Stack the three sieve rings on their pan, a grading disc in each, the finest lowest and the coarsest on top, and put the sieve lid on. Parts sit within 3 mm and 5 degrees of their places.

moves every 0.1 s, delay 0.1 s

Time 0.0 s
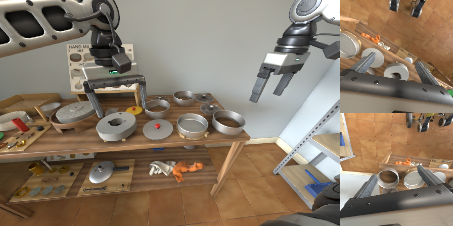C534 R575544340500600500409500459110e611501278 L464548325500600500409500459110e416510275

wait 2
R501503501500501501500
R503507502500503502500e505509501
R504511503500505504500e508516502
R504515505500506505500e509521503
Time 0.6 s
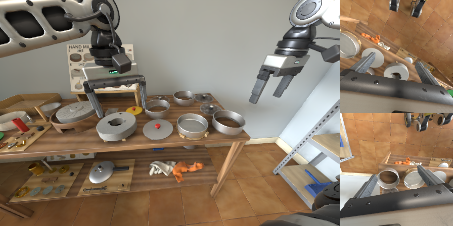C534 R576546340498600500408498461110e612503278 L464548325500600500409500459110e416510275

R502519507500506505500e509527506
R499524508500507506500e509533509
R493527510499507507500e507535512
R487529512499507507500e503538518
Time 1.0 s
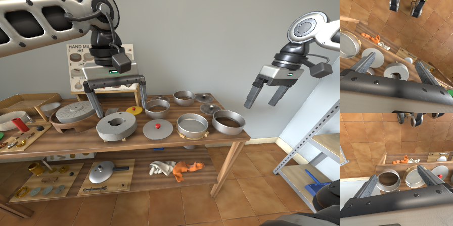C534 R576555343488599500405489471110e616515281 L464548325500600500409500459110e416510275

R479530515499506506500e500541521
R470529517499504506500e494538526
R461527518499502505500e488537531
R453523518500501504500e482534535
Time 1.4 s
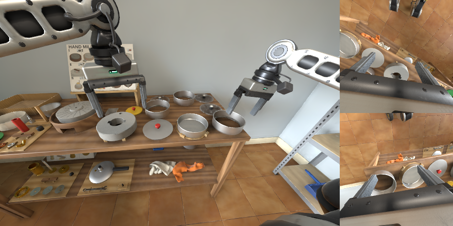C534 R565568350479598499405479479110e615532290 L464548325500600500409500459110e416510275

R447516518502499502500e476525537
R442509517504498500500e471516538
R439502514505497499500e466511538
R439497512507496498500e463505536
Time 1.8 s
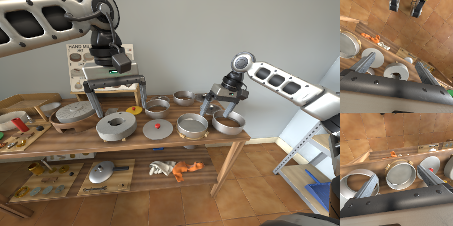C534 R541574357477597502405478476110e605543306 L464548325500600500409500459110e416510274

R441493509509496497500e463499532
R444488507510496496500e462492529
R449485504510496496500e465486524
R455485502510497497500e468484519
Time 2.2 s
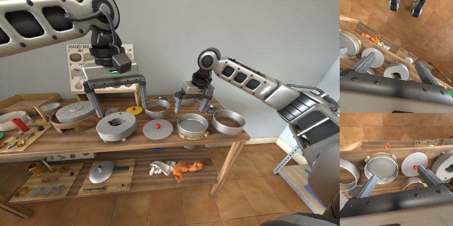C534 R515570361482597514406487468110e588543321 L464548325500600500409500459110e416510275

R462485501510498497500e470486515
R468486500510498497500e474487512
R475488499508498498500e481487507
R483491499506498498500e485490505
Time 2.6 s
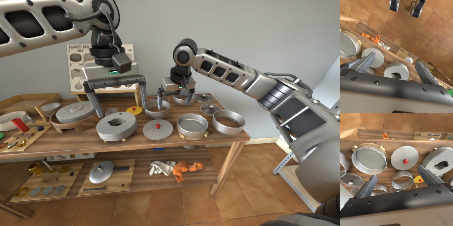C534 R500564361486595528407497464110e574537328 L464548325500600500409500459110e416510275

R490495500504499499500e491495503
R496498500e496497501
hold
hold
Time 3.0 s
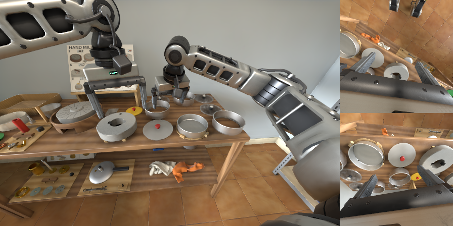C534 R496562361487594532407500463110e570534330 L464548325500600500409500459110e416510275

hold
hold
B500500496
B500500486
B500500473
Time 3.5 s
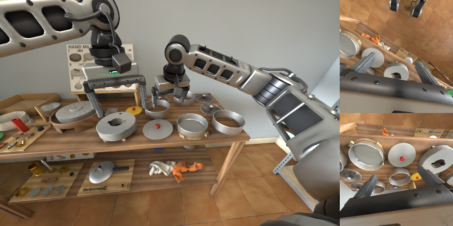C534 R496562361487594532407500463110e570534329 L464548325500600500409500459110e416510275

L501500500 B500500461
R501500500 B500500450
R501500500 L501500500 B500500441
R501500500 B500500433
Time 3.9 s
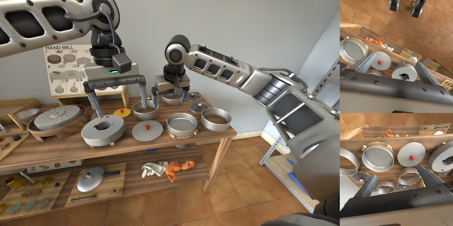C534 R496562361487594532407500463110e570534329 L464548325500600500409500459110e416510275

R501500500 L501500500 B500500428
B500500426
B500500425
B500500427
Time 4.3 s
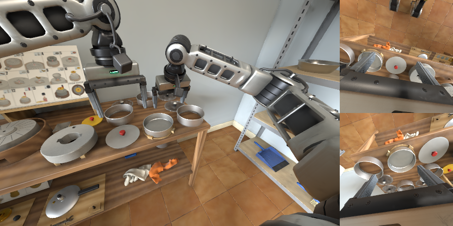C534 R496562361487594532407500463110e570534329 L465548325500600500409500459110e416510275

B500500431
B500500437
B500500444
B500500454
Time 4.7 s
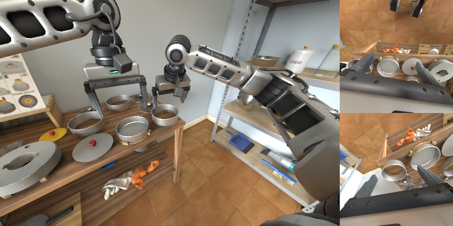C534 R496562361487594532407500462110e570534329 L465548325500600500409500459110e416510275

R499500500 B500500466
L499500500 B500500478
hold
R499500500 L498500500 B506500499
